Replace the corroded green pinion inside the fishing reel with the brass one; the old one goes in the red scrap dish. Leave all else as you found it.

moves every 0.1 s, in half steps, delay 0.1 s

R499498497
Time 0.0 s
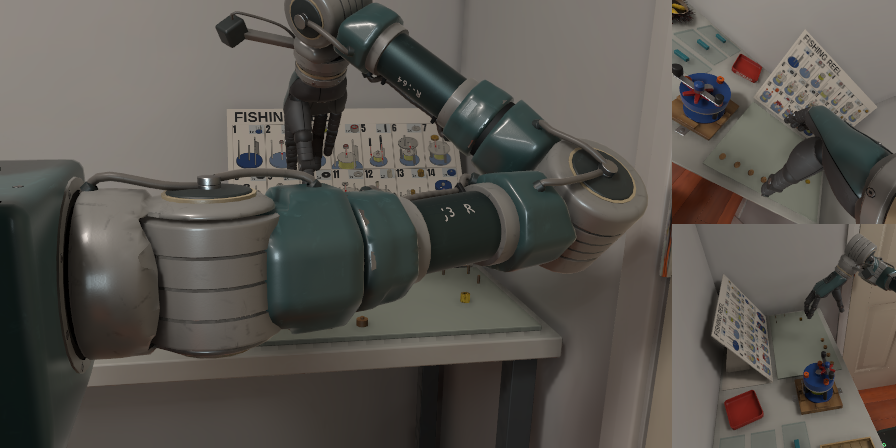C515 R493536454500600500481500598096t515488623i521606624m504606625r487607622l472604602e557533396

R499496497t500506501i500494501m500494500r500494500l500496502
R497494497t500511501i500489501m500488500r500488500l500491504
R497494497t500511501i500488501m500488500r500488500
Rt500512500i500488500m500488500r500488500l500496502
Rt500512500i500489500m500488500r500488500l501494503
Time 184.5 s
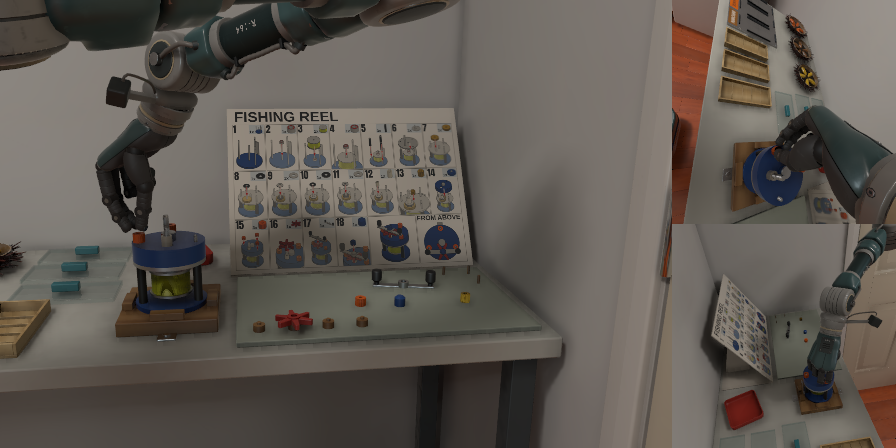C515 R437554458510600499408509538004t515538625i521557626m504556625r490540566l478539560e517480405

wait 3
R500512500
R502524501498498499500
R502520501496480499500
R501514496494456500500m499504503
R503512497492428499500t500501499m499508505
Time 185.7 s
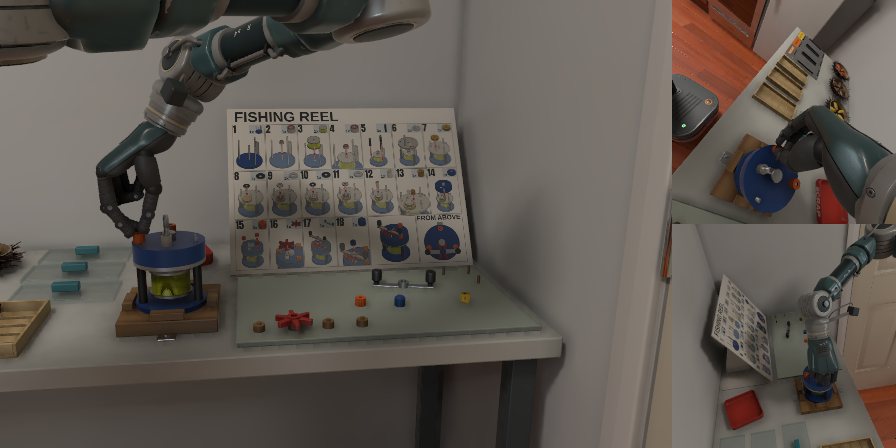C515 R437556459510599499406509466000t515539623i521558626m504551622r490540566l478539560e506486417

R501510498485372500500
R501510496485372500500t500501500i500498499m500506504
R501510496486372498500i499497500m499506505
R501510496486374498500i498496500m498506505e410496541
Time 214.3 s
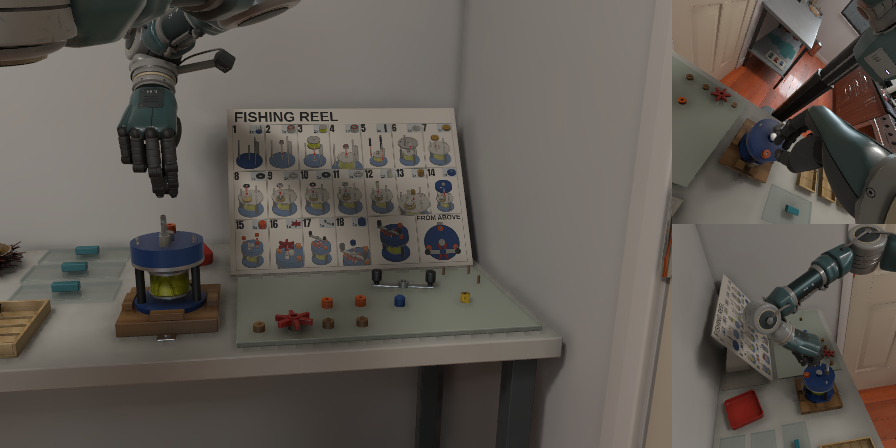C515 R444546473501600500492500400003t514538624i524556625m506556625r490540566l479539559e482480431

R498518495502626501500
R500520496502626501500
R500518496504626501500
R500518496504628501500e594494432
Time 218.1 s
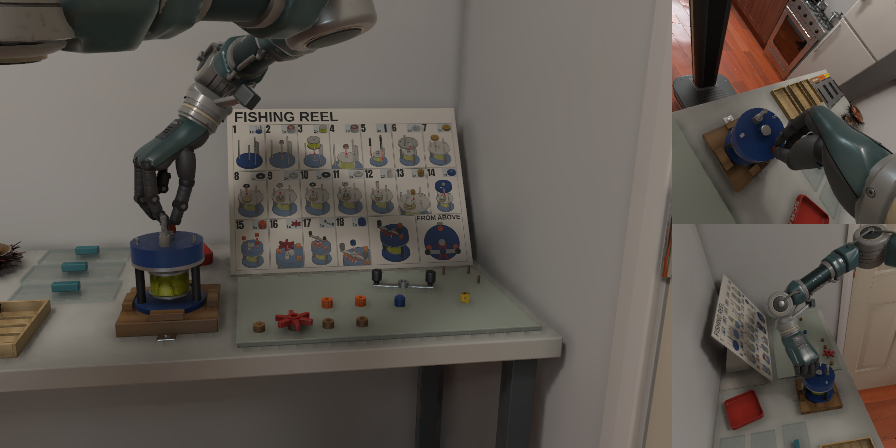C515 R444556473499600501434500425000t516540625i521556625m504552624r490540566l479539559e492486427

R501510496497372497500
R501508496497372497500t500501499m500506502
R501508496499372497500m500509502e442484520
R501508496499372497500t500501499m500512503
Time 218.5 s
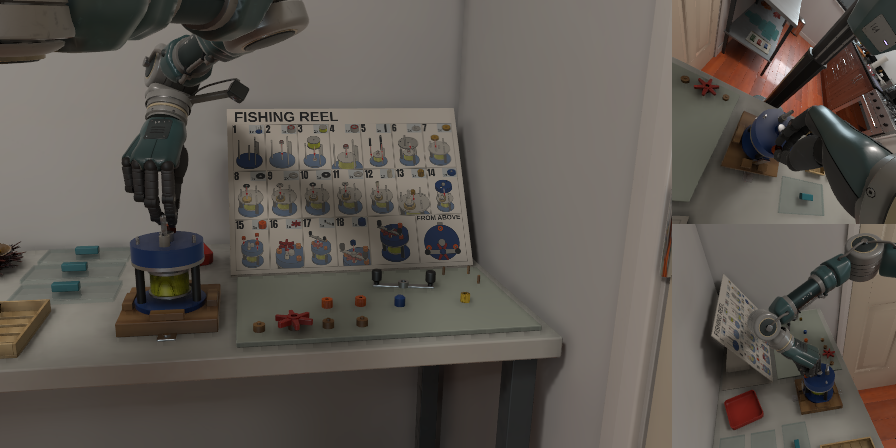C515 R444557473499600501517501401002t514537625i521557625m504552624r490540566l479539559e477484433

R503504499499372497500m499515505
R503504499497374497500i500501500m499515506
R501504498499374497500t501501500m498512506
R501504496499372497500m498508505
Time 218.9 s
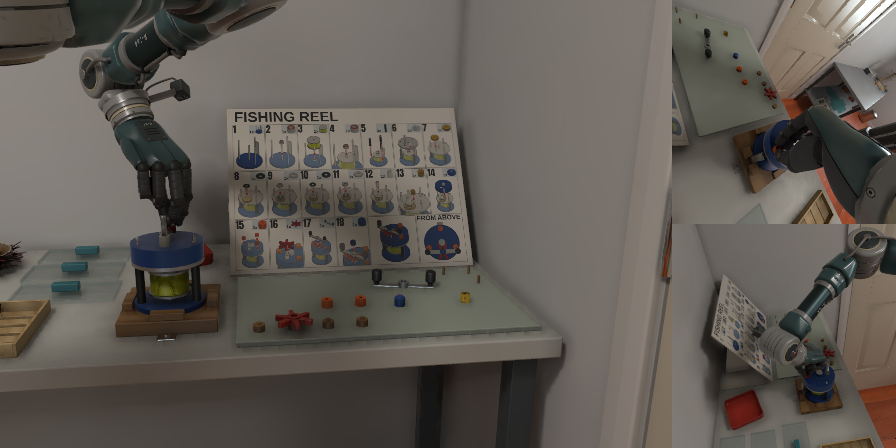C515 R444557474500600500587500450004t514538624i521557625m504556623r490540566l479539559e476478433

R501506496499372497500m499504504e541462480
R501506496499372497500i500499500m500503504
R500506496498374499500m501503504e570484466
R498506495498374499500t499500500m501505505e591504455
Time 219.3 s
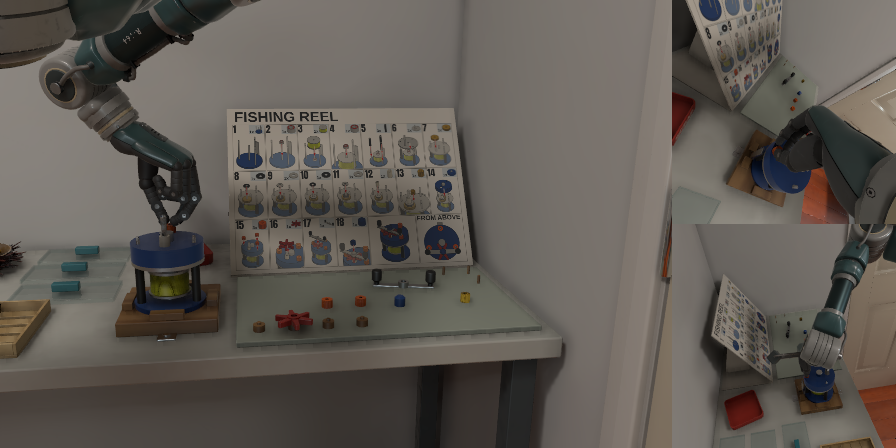C515 R444556474500600500594500535002t515538624i521557625m504553624r490540566l479539559e487472428

R498508495497372501500m501509505e605524443
R496508494497372501500m500513506e607528433
R497508492499374502500m499516506e599522426
R497510492500382500500m497518505e580512431
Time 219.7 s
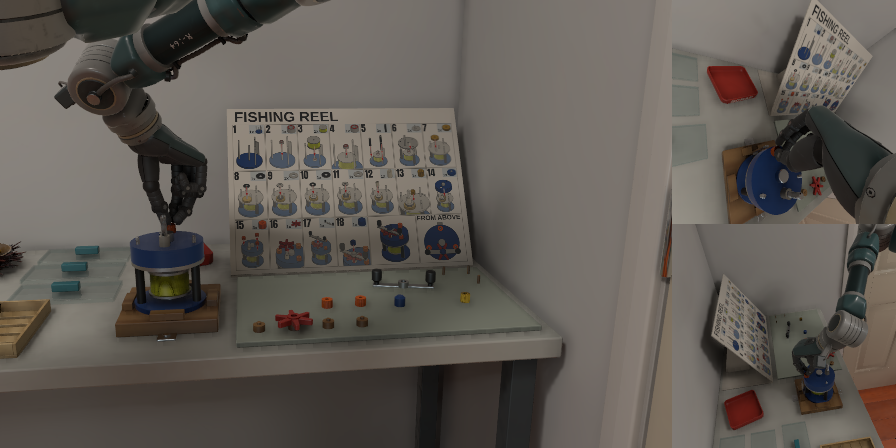C515 R444556474500600499533501594002t514538624i521557625m505553625r490540566l479539559e507475415

R499510493500392500500m496517504e563506439
R501510496500412500500m496517504e538502459
R501508498501446503500m497516506e523504475
R500504500501482503500m499512506e514512486
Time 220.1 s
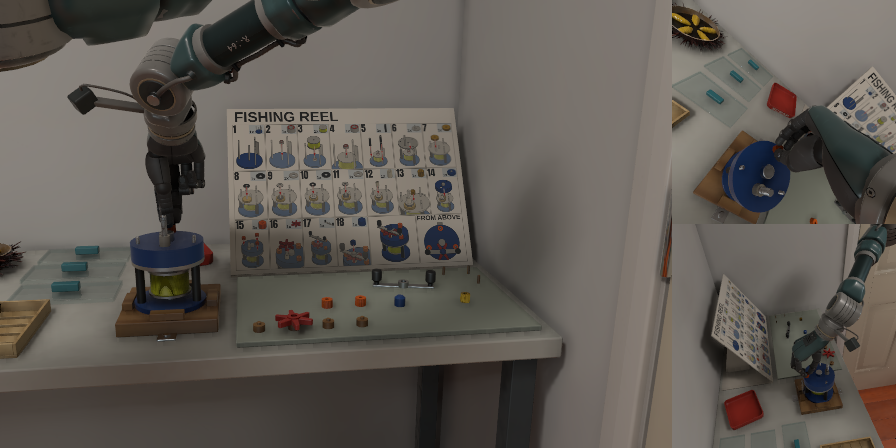C515 R444556473501600500466500594005t514538624i521556625m502560625r490540566l479539559e515475407

R498488499500512500500i500501500m502496500e509516493
R499482497500542500500t501502499m503488496e504530501
R497486497500582500500t501503499m502489496e483536526
R499494497500612500500t500501500m501493497e452526554
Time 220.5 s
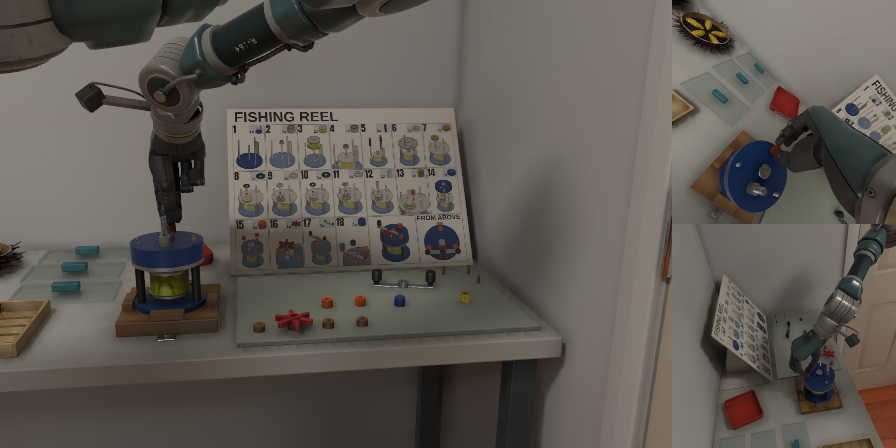C515 R444555473500600500480500598006t515538624i521557625m504561627r490540566l479539559e515480408

R496496500503626499500t500499500
R497498503503628497500
R497498501501630496500t500499500e404500573
R501498498501630498500
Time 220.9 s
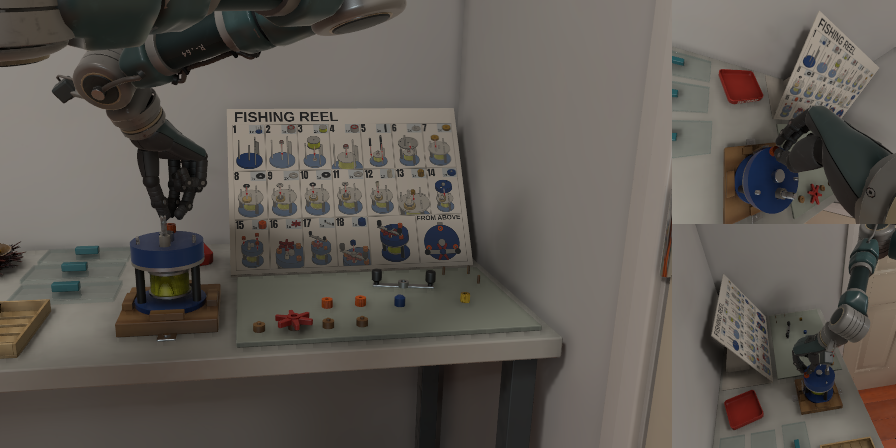C515 R444554474500600500562500578004t515538624i521557625m504556625r490540566l479539559e498482423

R501498498501628498500e406492552
R501500496501628498500e408470541
R501494498501630498500e416470533
R501494498501630498500e430482524
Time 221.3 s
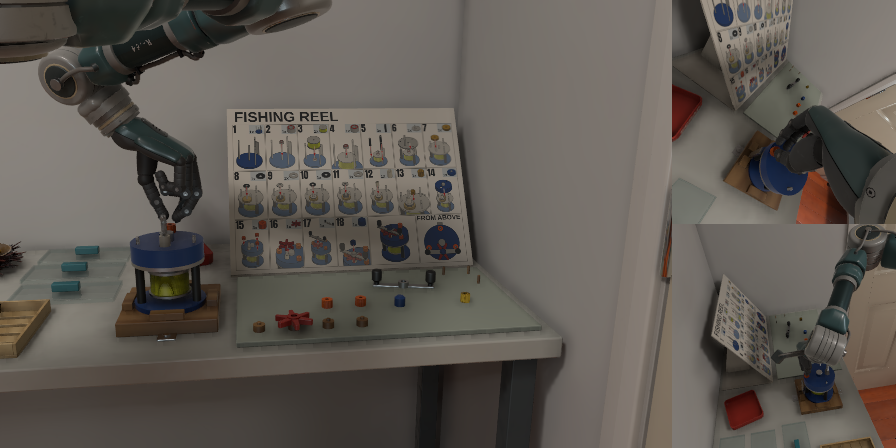C515 R444555474500600500600500500004t515538624i521557625m504556625r490540566l479539559e481479431

R501496496500630500500
R501496498502628501500e477522510
R500498496502628501500
R498498495503626499500
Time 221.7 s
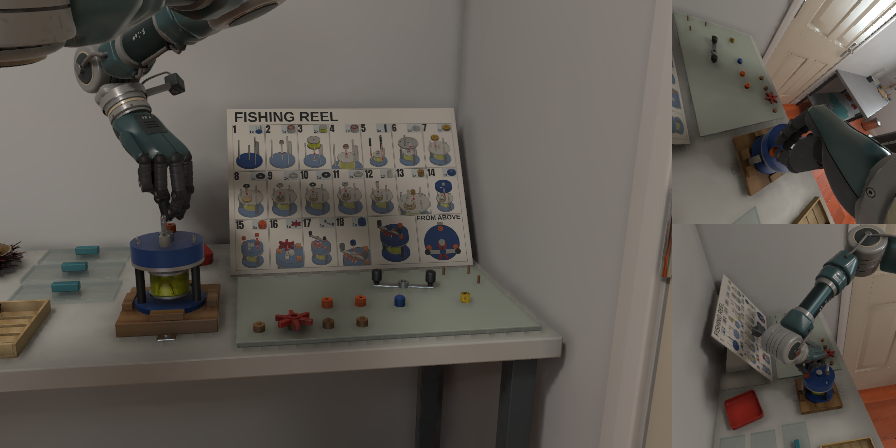C515 R444554473500600500562500421004t515538624i521557625m504556625r490540566l479539559e476481434

R499500493502626501500
R498498495502628501500e552516482
R500500496502628501500
R498500495502628501500
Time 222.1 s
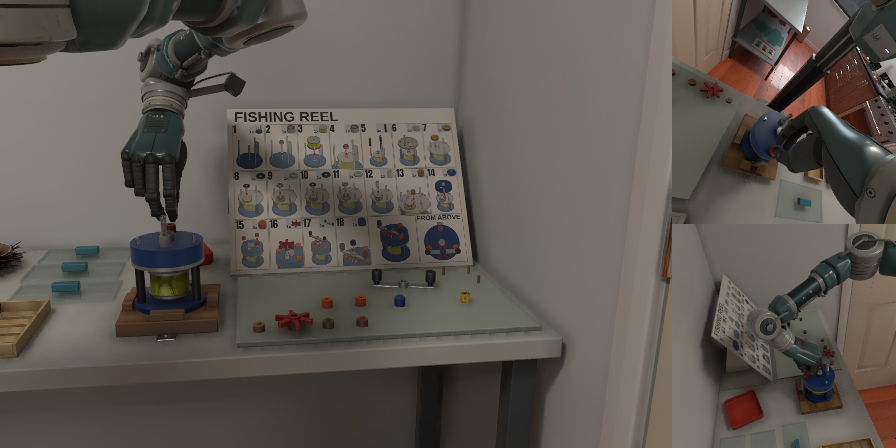C515 R444554473501600500477500403004t515538624i521557625m504556625r490540566l479539559e486485430

R498500495502628501500
R496498494502628501500
R495498496504628501500
R495500496504624501500
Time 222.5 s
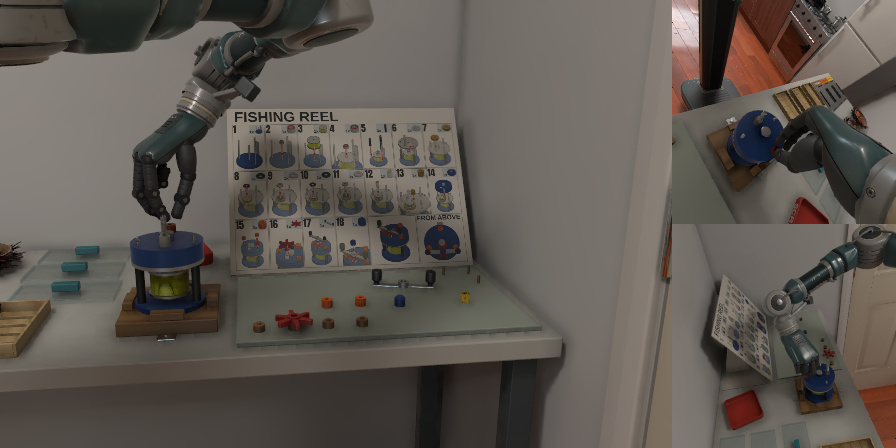C515 R444554473501600499410501457004t515538624i521557625m504556625r490540566l479539559e505484418

R495502496504612501500
R495502496502600501500
R493502495502572501500
hold
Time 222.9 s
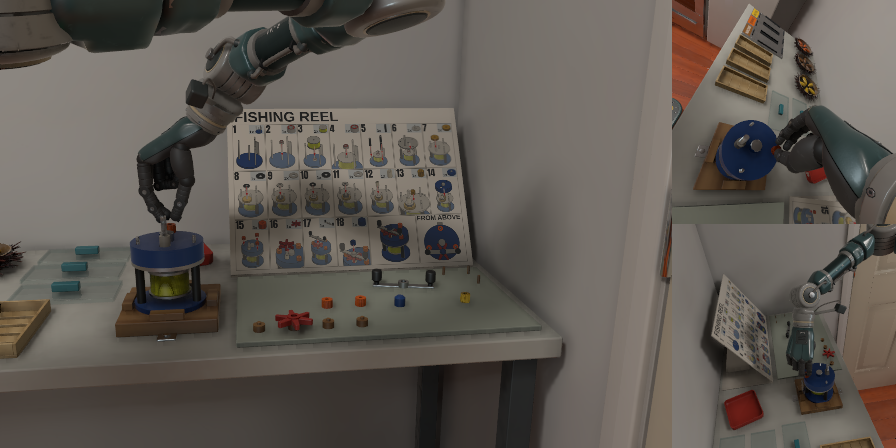C515 R444555473501600499405501531004t515538624i521557625m504556625r490540566l479539559e515480407

R497500497502508501500
hold
R499498497
hold
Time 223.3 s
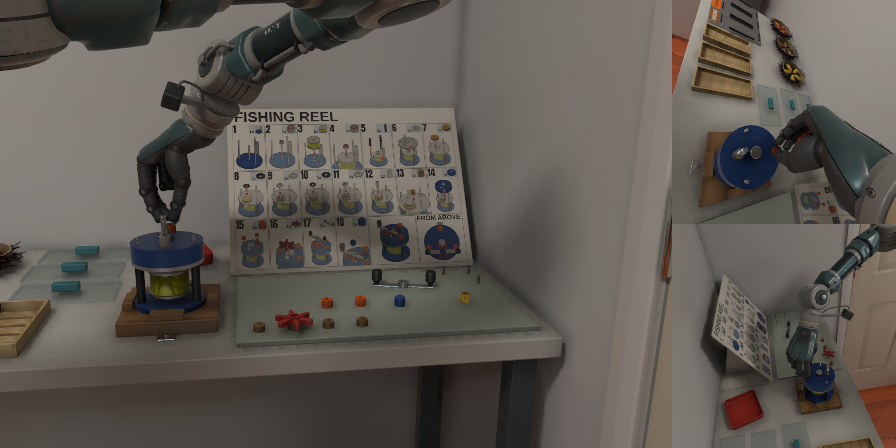C515 R444555473500600500408500538004t515538624i521557625m504556625r490540566l479539559e516480406

R497498497
hold
hold
R499504497
R499514497
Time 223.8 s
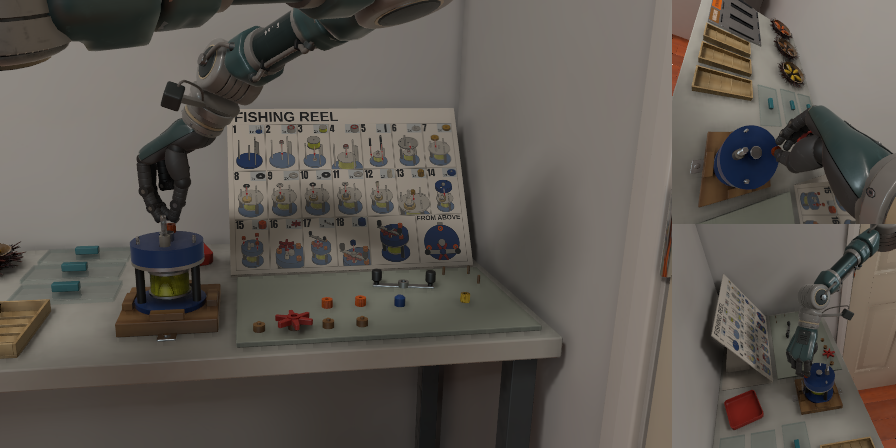C515 R444555473500600500408500538004t515538624i521557625m504556625r490540566l479539559e516480406

R499514497500488500500
R499508497500466500500m500500501
R501508496499436497500m499501502
R501508496499408497500m499503504
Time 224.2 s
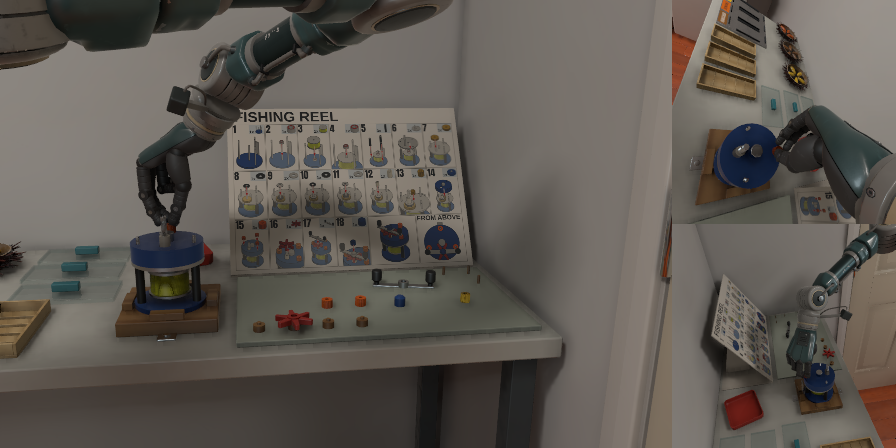C515 R444556473500600500403500524003t515538624i521557625m504554624r490540566l479539559e514483409

R501508496498388499500m499504504e436524563
R501508496498378499500m500507505e417518572
R501508496498374499500m500511506e404514573
R500506496499372497500m501515506
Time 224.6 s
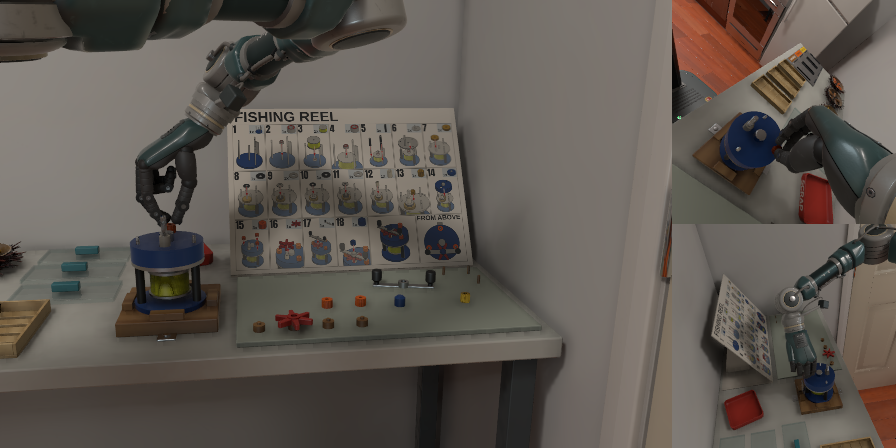C515 R444556473500600501413501450002t515538624i521557625m504552624r490540566l479539559e499486422

R500506496497372497500m501519506
R500508496497372497500m501519506
R501508496497372497500m500519506
R501506496497372497500m498519506
